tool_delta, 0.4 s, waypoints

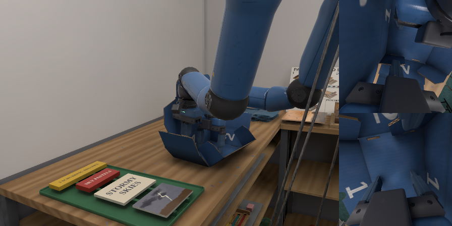R 144 374 1048, -10 99 -13, -76 1 65, 80. L 48 315 992, -8 99 7, 76 11 -65, 0. Base. Camera 394, -1 21 98, 100 3 0

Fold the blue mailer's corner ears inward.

R501494410500498500500 L499499508500500500501 B500500500
